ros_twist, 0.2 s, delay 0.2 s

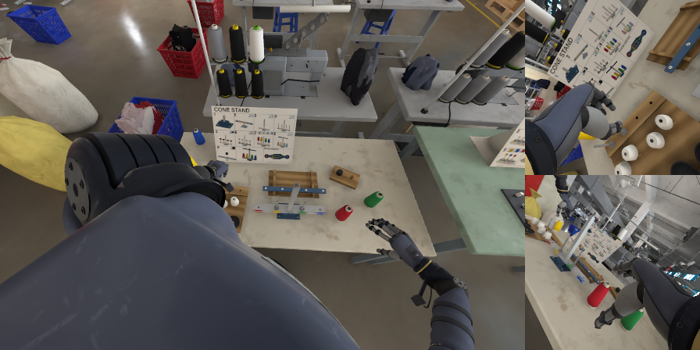R 493 -154 167, 12 59 -80, 20 77 60, 96, tips 15 -12 123, 21 106 124, 4 106 125, -13 107 122, -28 104 102. L 259 447 170, -5 12 -99, -93 -38 0, 13, tips 16 -27 124, 15 -67 126, 6 -43 74, -10 -40 66, -21 -39 60. Base. Head 44 60. Camera 98 46 889, 36 35 -87, 70 -72 0

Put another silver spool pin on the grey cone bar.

right_twist: {linear: {x: 0.000, y: 0.000, z: 0.000}, angular: {x: 0.00, y: 0.00, z: 0.00}}
right_gripper: {position: 0.096}
right_thumb: {thumb_x: 0.000, thumb_y: 0.000, thumb_z: 0.000}
right_index: {index_x: 0.000, index_y: 0.000, index_z: 0.000}
right_middle: {middle_x: 0.000, middle_y: 0.000, middle_z: 0.000}
right_ring: {ring_x: 0.000, ring_y: 0.000, ring_z: 0.000}
right_little: {little_x: 0.000, little_y: 0.000, little_z: 0.000}
left_twist: {linear: {x: -0.045, y: 0.119, z: -0.065}, angular: {x: 0.06, y: 0.02, z: 0.20}}
left_gripper: {position: 0.013}
left_thumb: {thumb_x: 0.000, thumb_y: 0.000, thumb_z: 0.000}
left_index: {index_x: 0.000, index_y: 0.000, index_z: 0.000}
left_middle: {middle_x: 0.000, middle_y: 0.000, middle_z: 0.000}
left_ring: {ring_x: 0.000, ring_y: 0.000, ring_z: 0.000}
left_little: {little_x: 0.000, little_y: 0.000, little_z: 0.000}
cmd_vel: {linear: {x: 0.000, y: 0.000}, angular: {z: 0.00}}
head: {pan: 0.00, tilt: 0.00}
